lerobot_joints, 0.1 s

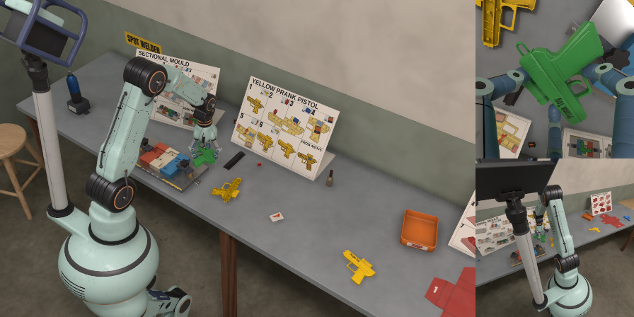R joints 1 20 111 -1 40 -91, 434 -13 115, 0 -1 -100, -1 100 -1, 65, tips 0 -40 146, 40 22 147, -31 18 145. Torso joints 254. Base. Camera -675 -955 1444, 59 42 -68, 58 -82 0
{"j1.pos": 1.3, "j2.pos": 20.0, "j3.pos": 111.0, "j4.pos": -0.7, "j5.pos": 40.1, "j6.pos": -91.3, "grip.pos": 46, "thumb_x.pos": 0.0, "thumb_y.pos": -40.0, "thumb_z.pos": 146.3, "index_x.pos": 39.8, "index_y.pos": 22.2, "index_z.pos": 146.7, "middle_x.pos": -31.5, "middle_y.pos": 18.0, "middle_z.pos": 145.2, "t1.pos": 253.8, "forward.pos": 0.0, "left.pos": 0.0, "turn_left.pos": 0.0}

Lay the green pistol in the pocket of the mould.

{"j1.pos": -6.3, "j2.pos": 18.6, "j3.pos": 114.2, "j4.pos": -1.9, "j5.pos": 38.3, "j6.pos": -92.4, "grip.pos": 35, "thumb_x.pos": 0.0, "thumb_y.pos": -33.8, "thumb_z.pos": 145.1, "index_x.pos": 27.1, "index_y.pos": 12.4, "index_z.pos": 143.7, "middle_x.pos": -27.5, "middle_y.pos": 19.0, "middle_z.pos": 145.2, "t1.pos": 253.9, "forward.pos": 0.0, "left.pos": 0.0, "turn_left.pos": 0.0}
